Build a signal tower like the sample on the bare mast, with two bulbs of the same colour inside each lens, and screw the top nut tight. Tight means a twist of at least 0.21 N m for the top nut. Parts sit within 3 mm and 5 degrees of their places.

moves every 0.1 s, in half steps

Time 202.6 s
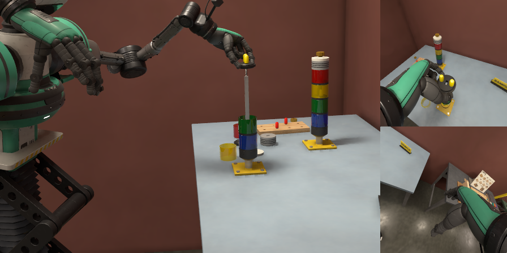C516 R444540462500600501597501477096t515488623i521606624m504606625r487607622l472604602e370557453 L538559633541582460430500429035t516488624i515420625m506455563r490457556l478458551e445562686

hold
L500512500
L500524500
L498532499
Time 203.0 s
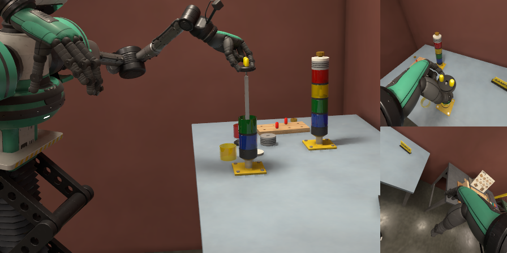C516 R444540462500600501597501477096t515488623i521606624m504606625r487607622l472604602e370557453 L538562633541582460430500429035t516488624i515420625m506455563r490457556l478458551e444562686

L500532500
L500532500
L499532502
L499552502
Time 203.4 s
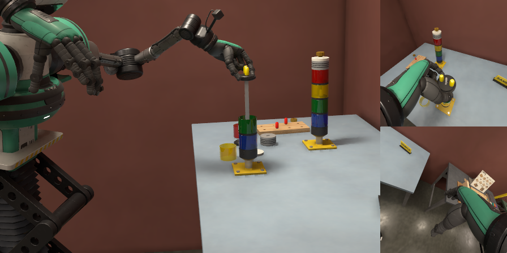C516 R444540462500600501597501477096t515488623i521606624m504606625r487607622l472604602e370557453 L538569633541582460430500428035t516488624i515420625m506455563r490457556l478458551e442564688

L500572500
L500588500t500486499e477512512
L500586500e477512512
L500578500e484512507
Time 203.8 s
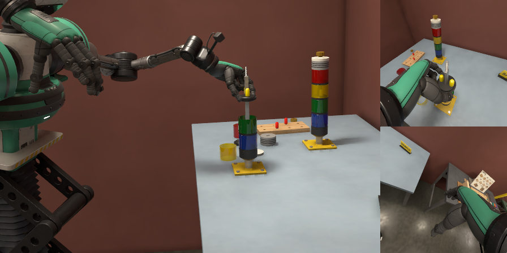C516 R444540462500600501597501477096t515488623i521606624m504606625r487607622l472604602e370557453 L538587633541582460430500429035t516488625i515421625m506455563r490457556l478458551e438566690

L500566500
L499546502
L499528502
L500512500
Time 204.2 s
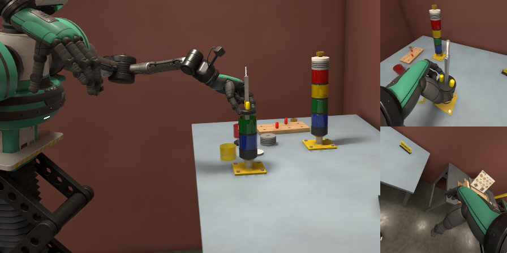C516 R444540462500600501597501477096t515488623i521606624m504606625r487607622l472604602e370557453 L538595634541582460430500428035t516488625i515421625m506455563r490457556l478458551e436568690

hold
hold
hold
hold
L500508500
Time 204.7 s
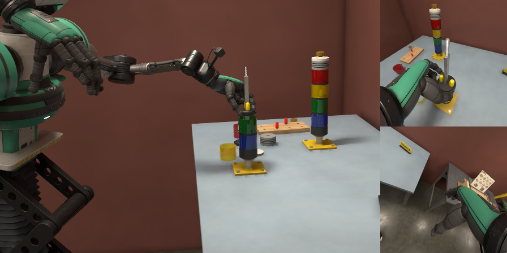C516 R444540462500600501597501477096t515488623i521606624m504606625r487607622l472604602e370557453 L538596633541582460430500428035t516488625i515421625m506455563r490457556l478458551e436569690

L500516500
L499520502
L497516500
L498510499
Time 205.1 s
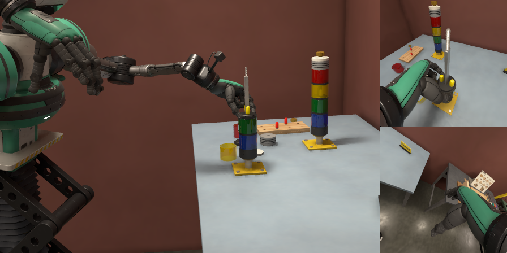C516 R444540462500600501597501477096t515488623i521606624m504606625r487607622l472604602e370557453 L538599634541582460430500428035t516488625i515421625m506455563r490457556l478458551e435570690

L500504500
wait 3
Lt500493500i501507500
Lt499500500i500500501
Lt500501500i500499500
Lt500501500i500498500
Lt500502500i500498499
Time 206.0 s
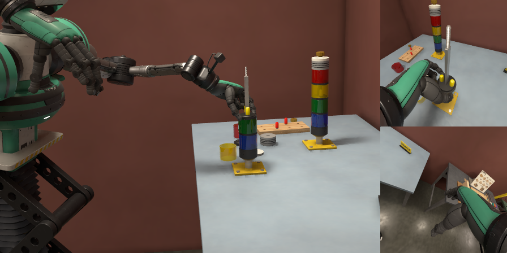C516 R444540462500600501597501477096t515488623i521606624m504606625r487607622l472604602e370557453 L538600634541582460430500428038t516490625i515418626m506455563r490457556l478458551e435570690

L497500500t500503500i500497500
L486500511t500508500i500492500m500501504r500502504l500502502
L473498527t500511499i500487500m500502507l500501503
L458492543t499509500m500501509r500502507l501502506
